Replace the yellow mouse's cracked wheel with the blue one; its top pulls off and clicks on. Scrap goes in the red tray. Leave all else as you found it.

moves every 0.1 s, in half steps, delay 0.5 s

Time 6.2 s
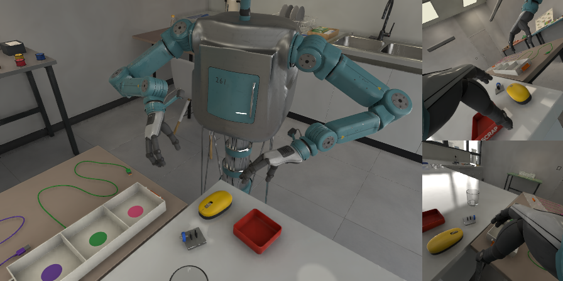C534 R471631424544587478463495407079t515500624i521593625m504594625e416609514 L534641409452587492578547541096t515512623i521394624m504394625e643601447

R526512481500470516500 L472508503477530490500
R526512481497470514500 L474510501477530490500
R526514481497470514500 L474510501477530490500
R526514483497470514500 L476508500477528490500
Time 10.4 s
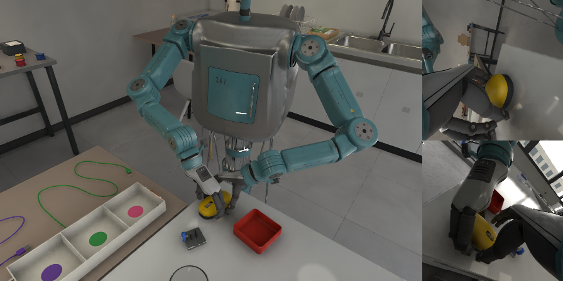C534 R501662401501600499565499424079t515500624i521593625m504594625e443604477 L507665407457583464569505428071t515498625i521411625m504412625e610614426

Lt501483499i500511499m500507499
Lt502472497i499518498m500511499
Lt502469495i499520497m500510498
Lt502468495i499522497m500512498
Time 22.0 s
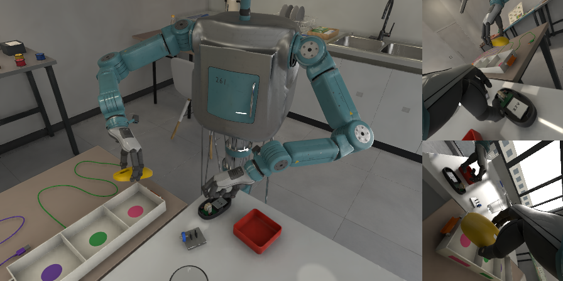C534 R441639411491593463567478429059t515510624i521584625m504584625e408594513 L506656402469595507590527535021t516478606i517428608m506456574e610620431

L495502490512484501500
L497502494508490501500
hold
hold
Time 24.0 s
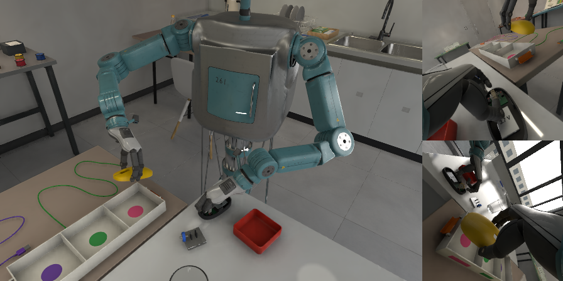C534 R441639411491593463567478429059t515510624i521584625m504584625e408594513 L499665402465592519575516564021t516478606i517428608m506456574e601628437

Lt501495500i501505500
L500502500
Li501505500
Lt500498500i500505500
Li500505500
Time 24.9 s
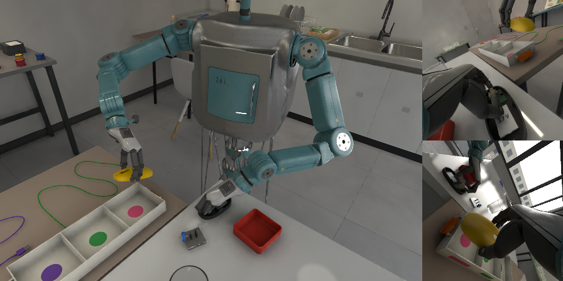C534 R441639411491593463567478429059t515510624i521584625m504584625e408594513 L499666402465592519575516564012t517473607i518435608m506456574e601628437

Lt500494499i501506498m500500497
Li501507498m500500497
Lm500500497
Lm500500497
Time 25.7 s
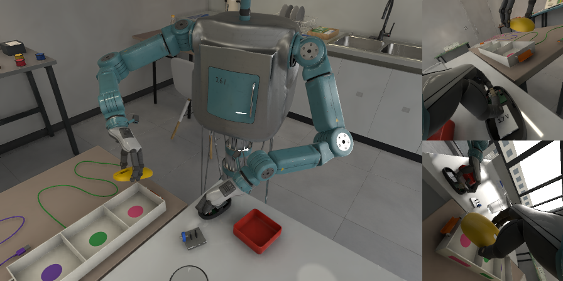C534 R441639411491593463567478429059t515510624i521584625m504584625e408594513 L499666402465592519575516564011t518472607i518436608m506456568e601628437

hold
hold
L500490500m500499499
L502478500
L510462495502494500500
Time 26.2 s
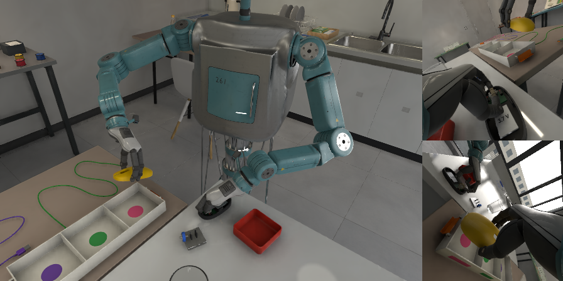C534 R441639411491593463567478429059t515510624i521584625m504584625e408594513 L499666402465592519575516564011t518472606i518436608m506456564e601628437

L517452490502486500500
L528460481500476500500
L538476476500468500500
L544486474502466500500
L544490474502464500500
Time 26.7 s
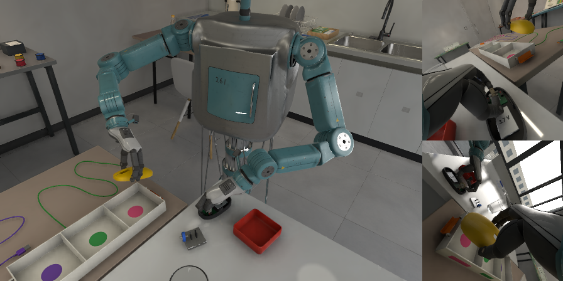C534 R441639411491593463567478429059t515510624i521584625m504584625e408594513 L499663402465592519575515564011t518472606i518436608m506455563e602627436

L544494474502464500500
L544496476502466498500
L546496473500466498500
L546498473500464500500e510506517
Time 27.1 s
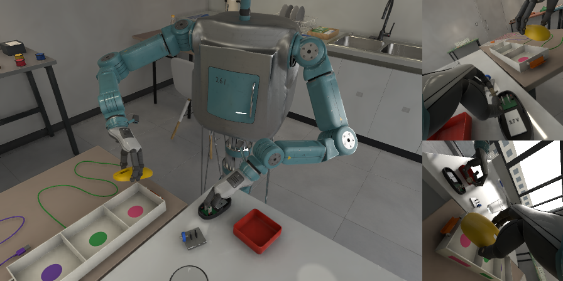C534 R441639411491593463567478429059t515510624i521584625m504584625e408594513 L506656397462592513561515578011t518472606i518436608m506455563e606628439

Re498492498 L547500471502464500500e510506515
L553502467502466498500
L555506464502470498500
L553508467500474498500
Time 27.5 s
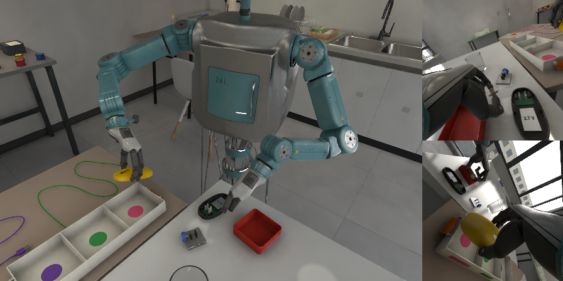C534 R441639411491593463567478429059t515510624i521584625m504584625e408594513 L516654391460592504539513591011t518472606i518436608m506455563e608630445

L542508474500482498500
L526504483500488500500
L513502493
hold
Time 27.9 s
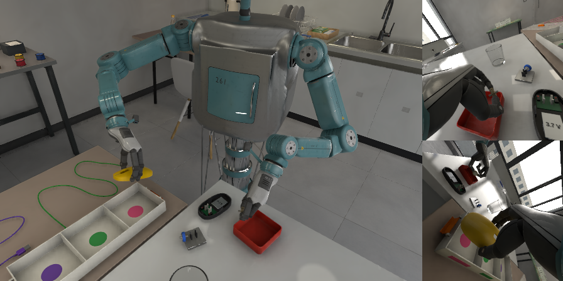C534 R441639411491593463567478429059t515510624i521584625m504584625e408593513 L526654384461592494514512598011t518472606i518436608m506455563e611631448

hold
hold
hold
hold
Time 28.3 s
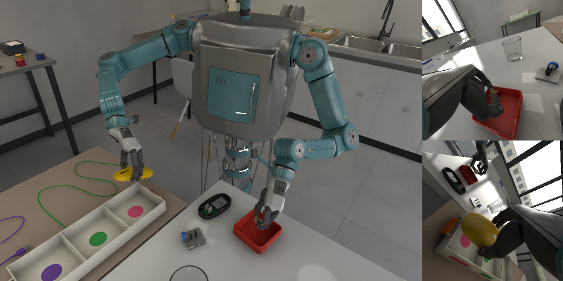C534 R441639411491593463567478429059t515510624i521584625m504584625e408593513 L534656379462592490502512599011t518472606i518436608m506455563e612631449

hold
L498510500t499495498i502508496
L494524503500502498500
L494542505
L496552502
L498544502
L500530502
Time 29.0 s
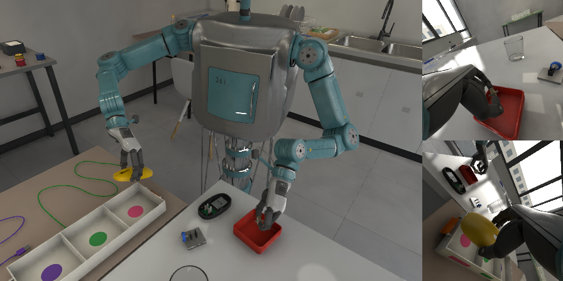C534 R441639411491593463567478429059t515510624i521584625m504584625e408593513 L534656379462592490502512599011t518472607i518436608m506455563e612631449

L502516500
hold
hold
hold
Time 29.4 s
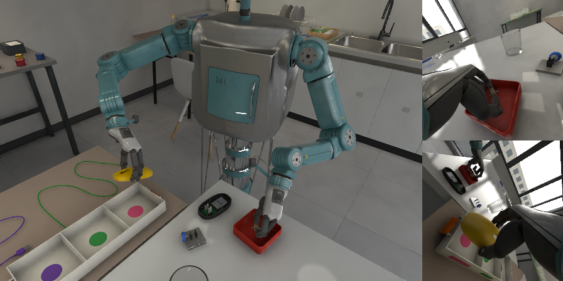C534 R441639411491593463567478429059t515510624i521584625m504584625e408593513 L533666379463592490503512599011t517472607i518436608m506455563e611633452

Lt499498499i500504498
Lt500500499i500501500
Lt500501500i500499500
Lt500502500i500498500
Lt500503501i500497500
Lt500504501i500497500
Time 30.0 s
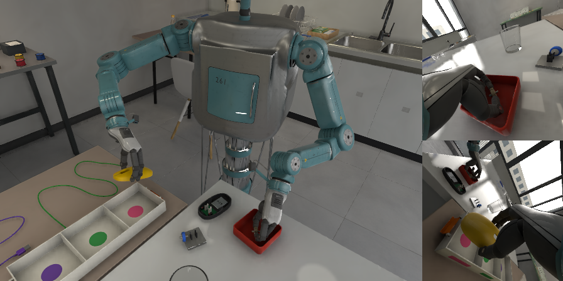C534 R441639411491593463567478429059t515510624i521584625m504584625e408593513 L534668379463592490503512599012t517472607i518436608m506455563e611634453

Lt499505500i499494500m500501504
Lt499503499i499496499m500502507
Lm500502507
Lm500500506
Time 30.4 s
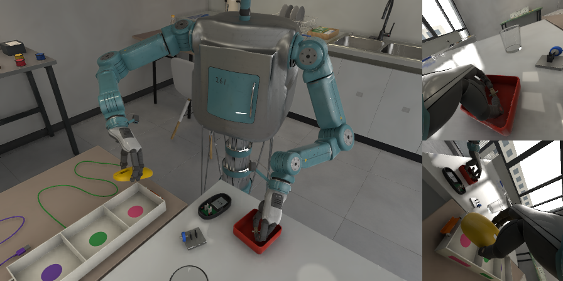C534 R441639411491593463567478429059t515510624i521584625m504584625e408593513 L534668379463592490503512599015t517474607i518433608m506455563e611634453

Lm500499504
Lm500499503
hold
Lm500500501
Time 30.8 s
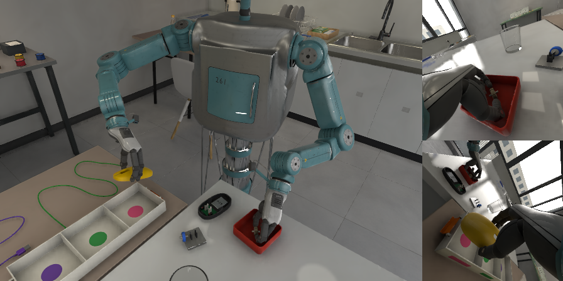C534 R441639411491593463567478429059t515510624i521584625m504584625e408593513 L534668379463592490503512599020t516478606i517428607m506457569e611634453

hold
hold
L500490500
L498476500
L494454499
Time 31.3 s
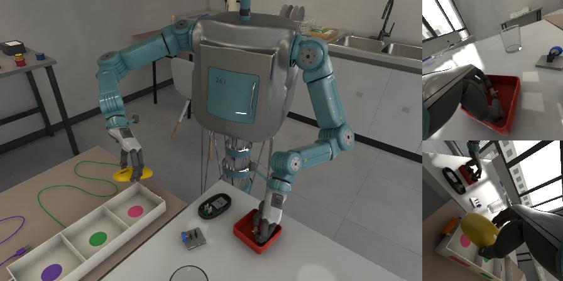C534 R441639411491593463567478429059t515510624i521584625m504584625e408593513 L534668379463592490503512599021t516478606i517428607m506456574e611634453

L484438498500498500500e489492475
L451446497502490502500e449504471
L417464494504482502500e403516471
L399482492504478500500e379518478
L395494492504478500500e376510482
L393504495502480500500e382498486
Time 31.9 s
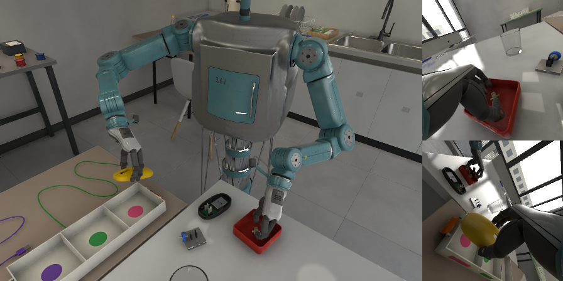C534 R441639411491593463567478429059t515510624i521584625m504584625e408593513 L533662379463592490503512599021t516478606i517428607m506456574e611633451

L395510494502482500500e399480474
L407514495502484500500e422468464
L423516494502488500500e437470472
L447512495500494502500e453482489
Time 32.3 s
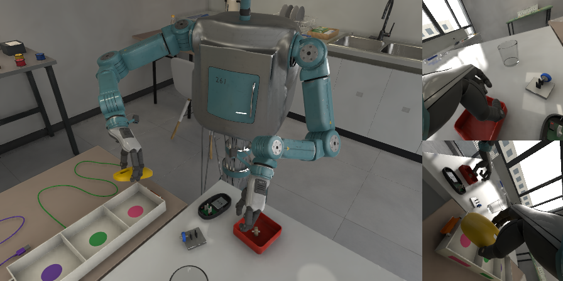C534 R441639411491593463567478429059t515510624i521584625m504584625e408593513 L515654378464592488490509599021t516478606i517428607m506456574e587636445

L468508499500498502500
L486504499
hold
hold
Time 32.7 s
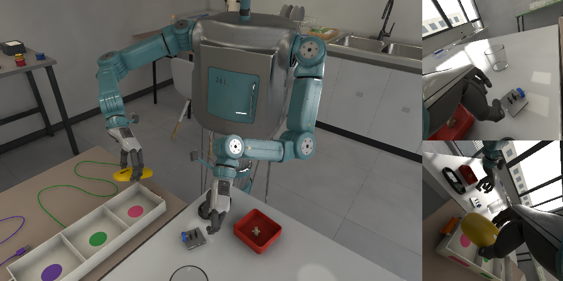C534 R441639411491593463567478429059t515510624i521584625m504584625e408593513 L494656377466593485477507597021t516478606i517428607m506456574e568630439

hold
hold
hold
hold
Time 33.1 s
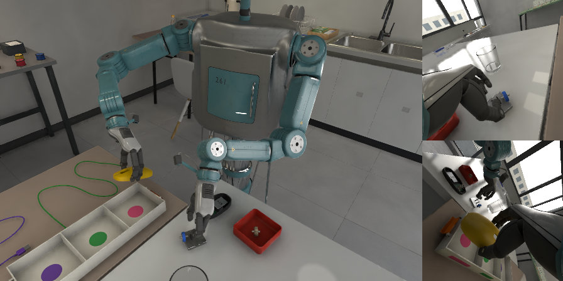C534 R441639411491593463567478429059t515510624i521584625m504584625e408593513 L488658376466593484475507597021t516478606i517428607m506456574e564629439

L494506499
L485516495
L475526492500502500500
L471536493500504500500
L481534496
L494526499
hold
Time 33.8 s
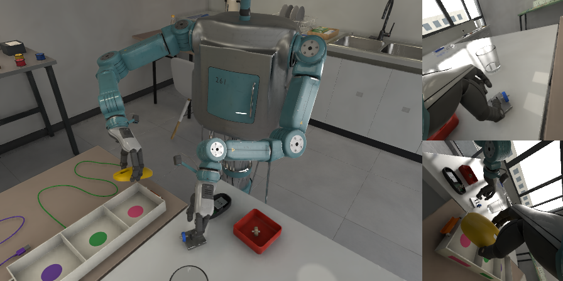C534 R441639411491593463567478429059t515510624i521584625m504584625e408593513 L487659376465593485475507597021t516478606i517428607m506456574e563629439

L500504500
hold
hold
Lt501497500i500502500
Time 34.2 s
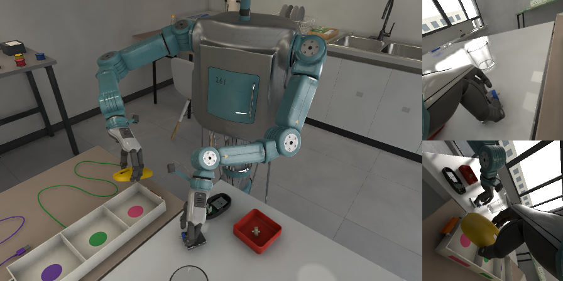C534 R441639411491593463567478429059t515510624i521584625m504584625e408593513 L483665374465593485477507597021t516478606i517428607m506456574e559628439

Lt501495500i500505500
L500502500
Li500505500
Lt500498500i500505500
hold
Lt500502500i500501500
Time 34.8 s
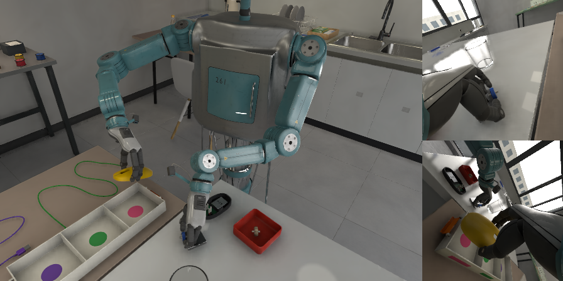C534 R441639411491593463567478429059t515510624i521584625m504584625e408593513 L482667374465593485477507597019t517477606i517429607m506456574e559628440

Lt500499499i500502499m500500499
Lt500496498i501504498m500500497
Lt500494498i501505498
Lt500494498i501507498m500500497
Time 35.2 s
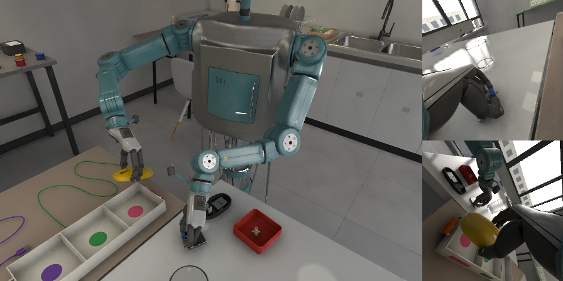C534 R441639411491593463567478429059t515510624i521584625m504584625e408593513 L482667374465593485477507597012t517473607i517435608m506456574e559628440

Lt500496499i500505499m500500497
Lt500498499i500504499m500500497
Lm500500497
Li501504498m500500497
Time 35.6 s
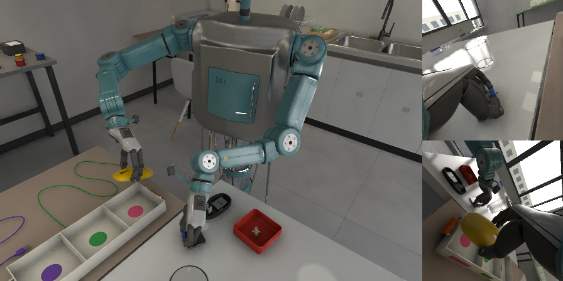C534 R441639411491593463567478429059t515510624i521584625m504584625e408593513 L482667374465593485477507597012t517473606i518436607m506456572e559628440

Rt501532493
hold
hold
L500492500
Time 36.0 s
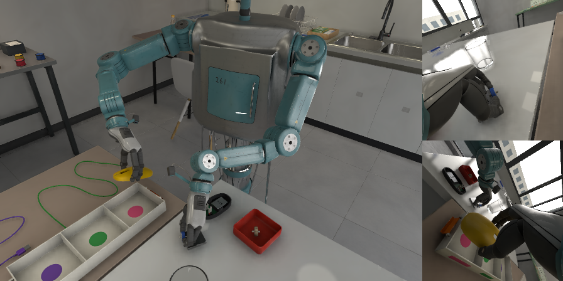C534 R441639411491593463567478429059t515510624i521584625m504584625e408593513 L482667374465593485477507597011t517472606i517435608m507456569e559628440

L500480500
L504464504500506500500
L507456507498514500500
L513466513498524500500
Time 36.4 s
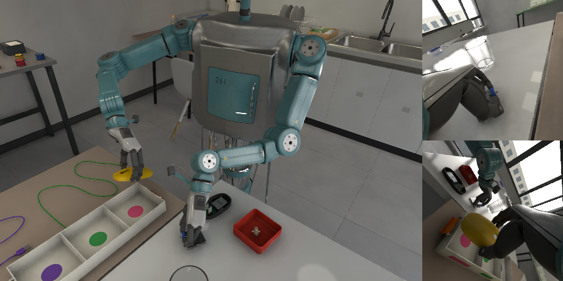C534 R441639411491593463567478429059t514510624i521584625m504584625e408593513 L482667374465593485477507597011t518472606i518435608m507456566e559628440

L518480516498532500500e557506486
L520490520498534502500
L520492520498536502500
L520494520498536500500
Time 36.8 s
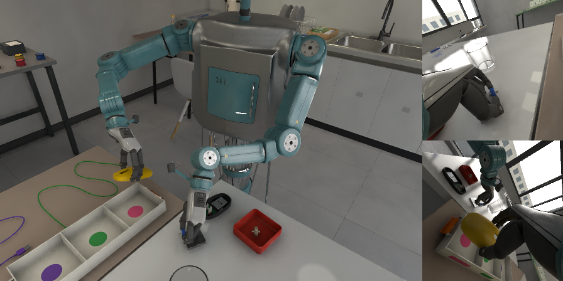C534 R441639411491593463567478429059t514510624i521584625m504584625e408593513 L483661375465593486480507598011t518472606i518435608m507456566e561628439

L520496520498534500500
L518496520498534502500
L518498520498534502500
L520498520498534502500
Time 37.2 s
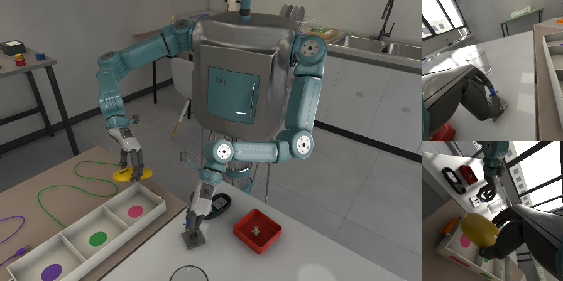C534 R441639411491593463567478429059t514510624i521584625m504584625e408593513 L487657379462592493503509600011t518472606i518435608m507456566e574629436

L520498520498536500500
Rt503532494 L520500520496536500500
L522500522498534502500
L525502526498534502500t500499499e550474481
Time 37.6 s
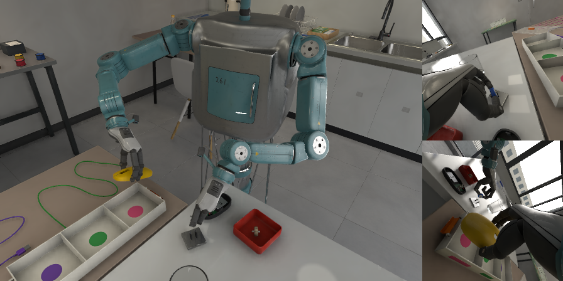C534 R441639411491593463567478429059t514510624i521584625m504584625e408593513 L491656384460592501528511595011t518472606i518435608m507456566e585629434

L525502528498534500500e548470481
L527504527498530500500
L525506528500526500500
L518506522500518500500
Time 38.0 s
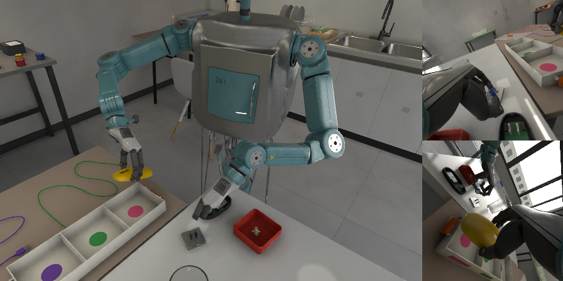C534 R441639411491593463567478429059t514510624i521584625m504584625e408593513 L495656389461592509552514585011t518472606i518435608m507456566e595625432

L511502513500512500500
hold
hold
hold
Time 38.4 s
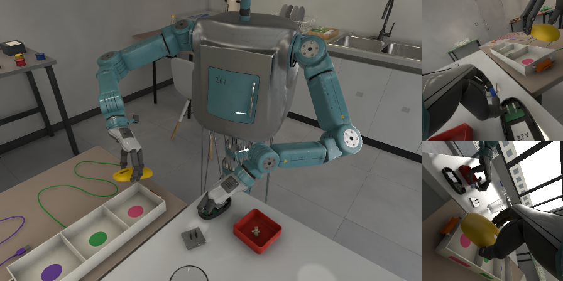C534 R441639411491593463567478429059t514510624i521584625m504584625e408593513 L501657395464592516570515570011t518472606i518436608m507456566e605620429

hold
hold
hold
hold
